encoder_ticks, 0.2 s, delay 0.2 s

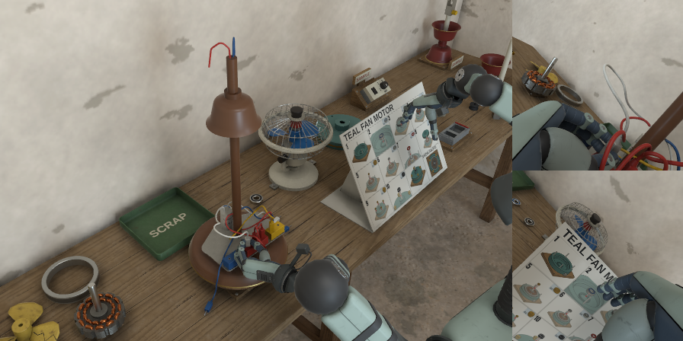R joints 170 18 31 75 59 -49 -41, 499 -242 313, 0 0 -100, 100 0 0, 81, tips 13 -10 103, 18 89 104, 3 90 105, -11 90 102. L joints 147 27 29 131 67 63 115, 559 261 149, 93 -36 -5, -36 -93 3, 7, tips 14 -29 104, 20 -48 106, 5 -49 105, -8 -36 47. Torso joints 474. Camera -163 769 1060, 63 -47 -61, -60 -80 0
3980,2257,2399,2902,2720,1488,1579,81,13,-10,103,18,89,104,3,90,105,-11,90,102,3717,2356,2376,3540,2815,2762,3356,7,14,-29,104,20,-48,106,5,-49,105,-8,-36,47,474

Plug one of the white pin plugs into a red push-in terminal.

3982,2257,2399,2903,2721,1487,1578,81,13,-10,103,18,89,104,3,90,105,-11,90,102,3785,2386,2374,3531,2723,2677,3192,18,13,-24,104,20,-54,105,5,-54,105,-8,-34,56,474
